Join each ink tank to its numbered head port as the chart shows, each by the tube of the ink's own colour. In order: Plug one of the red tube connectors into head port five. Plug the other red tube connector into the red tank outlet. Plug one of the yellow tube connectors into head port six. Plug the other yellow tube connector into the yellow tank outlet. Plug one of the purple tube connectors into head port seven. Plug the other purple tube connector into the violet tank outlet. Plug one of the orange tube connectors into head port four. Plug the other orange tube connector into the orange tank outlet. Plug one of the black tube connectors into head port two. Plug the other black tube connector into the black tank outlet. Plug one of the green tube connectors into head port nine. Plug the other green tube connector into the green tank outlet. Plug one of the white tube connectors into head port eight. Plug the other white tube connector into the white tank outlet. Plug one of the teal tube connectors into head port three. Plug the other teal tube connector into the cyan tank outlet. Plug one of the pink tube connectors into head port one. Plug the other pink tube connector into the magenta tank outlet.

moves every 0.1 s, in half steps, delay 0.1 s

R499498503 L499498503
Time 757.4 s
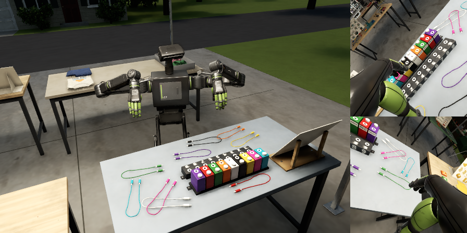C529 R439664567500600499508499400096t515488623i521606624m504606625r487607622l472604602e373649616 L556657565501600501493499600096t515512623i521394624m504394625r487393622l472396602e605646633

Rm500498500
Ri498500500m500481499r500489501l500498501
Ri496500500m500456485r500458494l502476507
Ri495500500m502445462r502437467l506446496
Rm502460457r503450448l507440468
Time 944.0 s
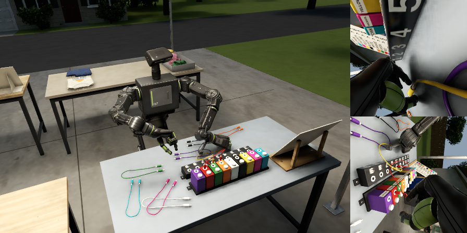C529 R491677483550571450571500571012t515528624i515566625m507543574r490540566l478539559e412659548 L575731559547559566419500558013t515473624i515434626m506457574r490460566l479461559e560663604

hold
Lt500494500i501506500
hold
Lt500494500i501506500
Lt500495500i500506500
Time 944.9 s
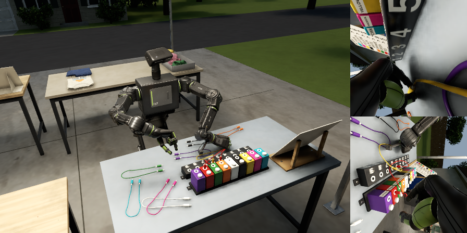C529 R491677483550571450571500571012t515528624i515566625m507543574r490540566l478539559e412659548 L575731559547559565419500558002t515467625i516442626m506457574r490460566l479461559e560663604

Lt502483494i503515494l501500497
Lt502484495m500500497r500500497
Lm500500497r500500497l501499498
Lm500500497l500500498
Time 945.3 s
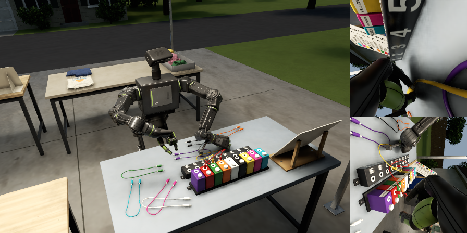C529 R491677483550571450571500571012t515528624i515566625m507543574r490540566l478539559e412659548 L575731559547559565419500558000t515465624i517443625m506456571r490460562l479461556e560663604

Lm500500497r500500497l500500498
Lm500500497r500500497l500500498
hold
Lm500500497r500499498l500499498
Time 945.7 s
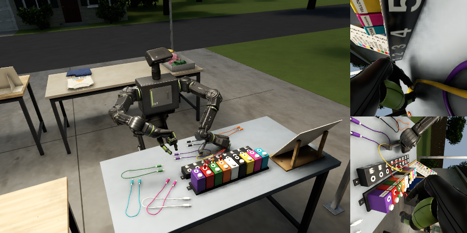C529 R491677483550571450571500571012t515528624i515566625m507543574r490540566l478539559e412659548 L575731559547559565419500558001t515465624i517443625m507456567r491460559l479460553e560663604

hold
R504496505 L499496503
R522492513 L499478503m500499498r499499499l500499499
R545484524 L501458502498500501500
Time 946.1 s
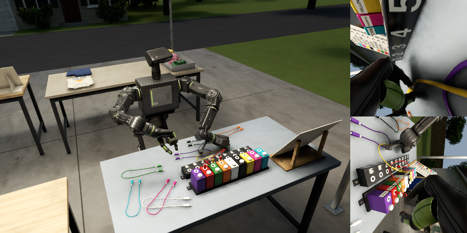C529 R491677484550571450571499571012t515528624i515566625m507543574r490540566l478539559e413659548 L575731559547559566419500558001t515465624i517443625m507456564r491459557l479459552e560663604

R568478534498502501500 L502446499493500505500
R581476540 L503444497488498509500r500498499
R586474542 L503452492480498514500
R586474540 L505464490473498519500
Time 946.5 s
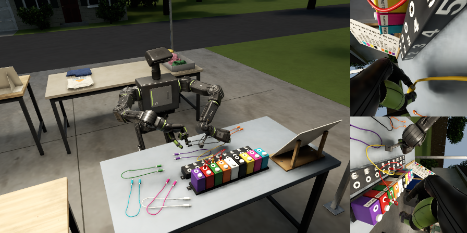C529 R507673490550571449571500570012t515528624i515566625m507543574r490540566l478539559e419657549 L575720558544566562418500558001t515465624i517443625m507455563r490458556l478458551e563657607

R574478536e556480511 L506470487471498519500e528472528
R556482528 L506470487471498519500e526476529
R527488515 L504468488471498519500
R507496506 L502470489471498519500
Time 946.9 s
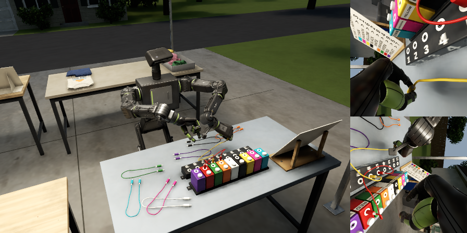C529 R522669497549571449571500570012t515528624i515566625m507543574r490540566l478539559e430653551 L576714554532583546418500557001t515465624i517443625m507455563r490457556l478458551e569651613

L503470486469498520500
L503470486469498520500
L504470488471498519500
L505472490471498519500t503485495
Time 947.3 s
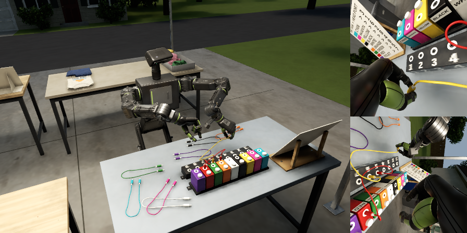C529 R522669497550571449571500570012t515528624i515566625m507543574r490540566l478539559e431653551 L577709550517595526417500555001t515465624i517443625m507455563r490457556l478458551e576649622

L504472488469498520500
L504472488468498518500
L504474488470498518500
L504474488471498519500
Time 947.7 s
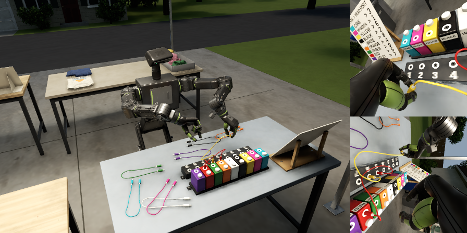C529 R522669497550570449571500570012t515528624i515566625m507543574r490540566l478539559e431653551 L577703546503600504416500554001t516465624i517443625m507455563r490457556l478458551e582650630

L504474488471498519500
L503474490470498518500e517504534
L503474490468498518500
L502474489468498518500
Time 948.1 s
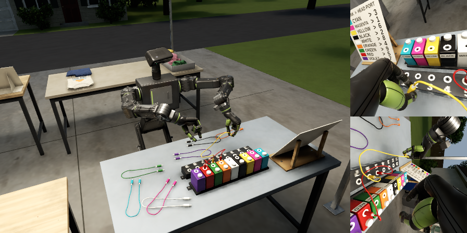C529 R522669497550571449571500570012t515528624i515566625m507543574r490540566l478539559e431653551 L578698543489598482415500552001t516465624i517443625m507455563r490457556l478458551e586651638

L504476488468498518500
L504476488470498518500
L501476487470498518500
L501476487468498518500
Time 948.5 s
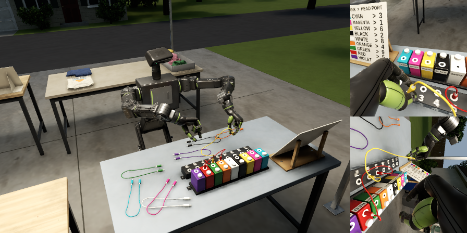C529 R522669497550571449571500570012t515528624i515566625m507543574r490540566l478539559e431653551 L579693539476588460414500551000t516464624i517444625m507455563r490457556l478458551e590655645

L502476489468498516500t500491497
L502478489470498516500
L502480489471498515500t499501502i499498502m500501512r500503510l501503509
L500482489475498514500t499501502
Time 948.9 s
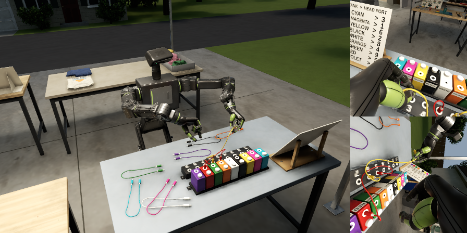C529 R522669497550571449571500570012t515528624i515566625m507543574r490540566l478539559e431653551 L579688535466573441413500550000t516459623i518449623m507455563r490457556l478459551e592659650

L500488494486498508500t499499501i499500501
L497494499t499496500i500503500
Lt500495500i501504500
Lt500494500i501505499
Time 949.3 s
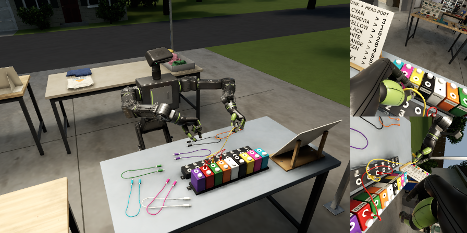C529 R522669497550571449571500570012t515528624i515566625m507543574r490540566l478539559e431653551 L579686533463566434413500549000t515459625i516447626m507456575r490460566l479462560e592661652

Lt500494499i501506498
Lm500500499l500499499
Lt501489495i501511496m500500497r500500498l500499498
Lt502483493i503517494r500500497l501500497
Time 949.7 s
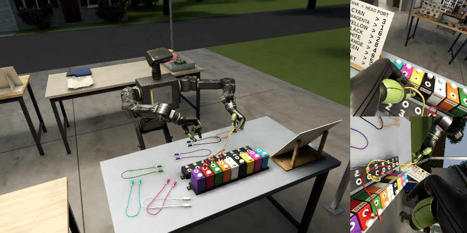C529 R522669497550571449571500570012t515528624i515566625m507543574r490540566l478539559e431653551 L579686533463566434413500549000t514458625i517448626m507456574r490460566l479461559e592661652

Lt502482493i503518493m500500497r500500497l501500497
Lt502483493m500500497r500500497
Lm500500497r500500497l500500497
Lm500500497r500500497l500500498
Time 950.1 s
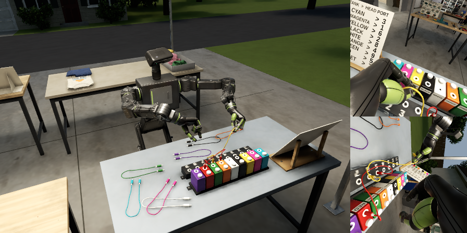C529 R522669497550571449571500570012t515528624i515566625m507543574r490540566l478539559e431653551 L579686533463566434413500549000t514457625i520449626m507456570r490460562l479461556e592661652

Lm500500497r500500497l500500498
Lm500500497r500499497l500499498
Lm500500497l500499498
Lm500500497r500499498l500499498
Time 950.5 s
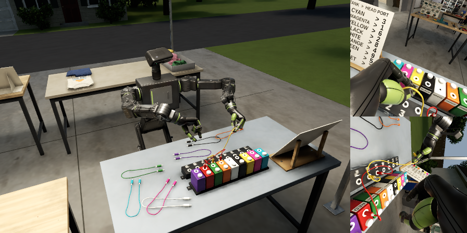C529 R522669497550571449571500570012t515528624i515566625m507543574r490540566l478539559e431653551 L579686533463566434413500549000t514457624i520449626m507456566r490460558l479460553e592661652

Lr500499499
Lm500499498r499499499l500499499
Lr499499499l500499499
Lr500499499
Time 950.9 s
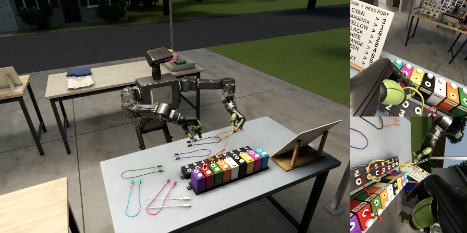C529 R522669497550571449571500570012t515528624i515566625m507543574r490540566l478539559e431653551 L579686533463566434413500549000t514457624i520449626m507455563r490458557l478459551e592661652

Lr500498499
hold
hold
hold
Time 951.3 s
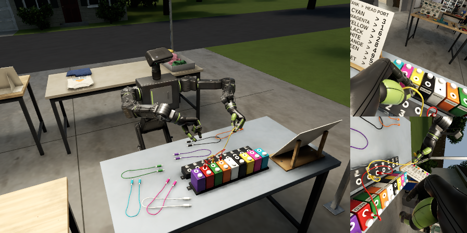C529 R522669497550571449571500570012t515528624i515566625m507543574r490540566l478539559e431653551 L579686533463566434413500549000t514457624i520449626m507455563r490457556l478458551e592661652

hold
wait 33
L494508513507502495500
L493518526516504492500
L491528538523506487500
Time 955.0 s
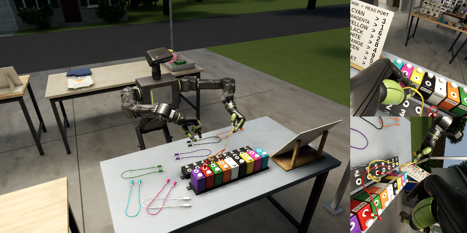C529 R522669497550571449571500570012t515528624i515566625m507543574r490540566l478539559e431653551 L579687534464568436413500549000t514457624i520449626m507455563r490457556l478458551e592661653

L489536545526508484500
L488540547530510482500
L489538545530510482500
L492538541529510481500
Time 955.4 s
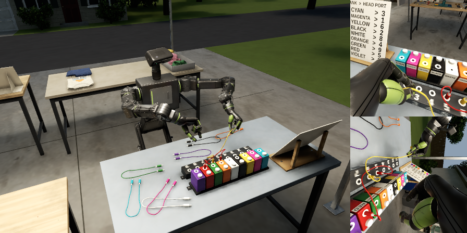C529 R522669497550571449571500570012t515528624i515566625m507543574r490540566l478539559e431653551 L578695544469582452416500554000t514457624i520449626m507455563r490457556l478458551e593660655

L494536536528510479500
L496532529528510479500
L497530525526512479500e495488481
L501530519526512479500
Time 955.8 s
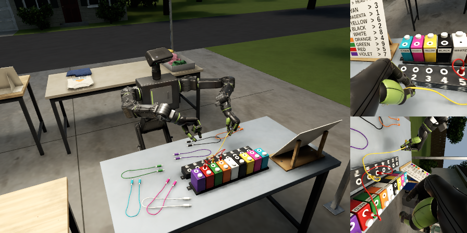C529 R522669497550571449571500570012t515528624i515566625m507543574r490540566l478539559e431653551 L577704553480594473420501560000t514457624i520449626m507455563r490457556l478458551e593659654

L504528516526512479500
L503528514526512477500
L502528512526512477500
L505528513523512476500
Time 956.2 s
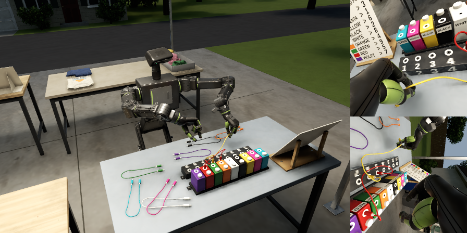C529 R522669497550571449571500570012t515528624i515566625m507543574r490540566l478539559e431653551 L579711557494600493427500568000t514457624i520449626m507455563r490457556l478458551e591658650

L503530514523512476500
L500528513521512477500
L502528512519510478500
L501530508513508484500
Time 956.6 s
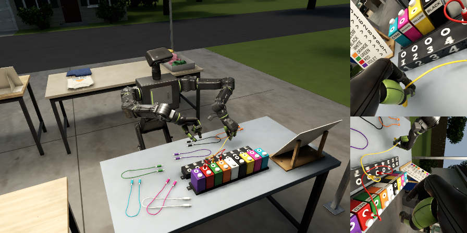C529 R522669497550571449571500570012t515528624i515566625m507543574r490540566l478539559e431653551 L581718560511599510433500574000t514457624i520449626m507455563r490457556l478458551e590658644

L500534504506504493500e494504485
L499534503e495506487
L498528501e496510491
L498514501e497508493
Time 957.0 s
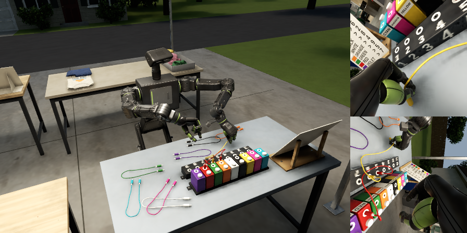C529 R522669497550571449571500570012t515528624i515566625m507543574r490540566l478539559e431653551 L582726562519597516436500577000t514457624i520449626m507455563r490457556l478458551e589659641

Le499504496
hold
hold
hold
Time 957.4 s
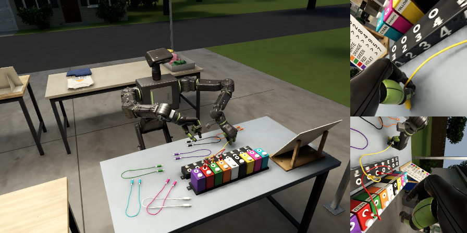C529 R522669497550571449571500570012t515528624i515566625m507543574r490540566l478539559e431653551 L582728562519597516436500577000t514457624i520449626m507455563r490457556l478458551e589660641

hold
L496496501
hold
L496496500
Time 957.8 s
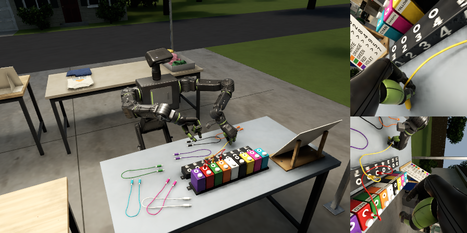C529 R522669497550571449571500570012t515528624i515566625m507543574r490540566l478539559e431653551 L582728562519597516436500577000t514457624i520449626m507455563r490457556l478458551e589660641

hold
hold
hold
hold
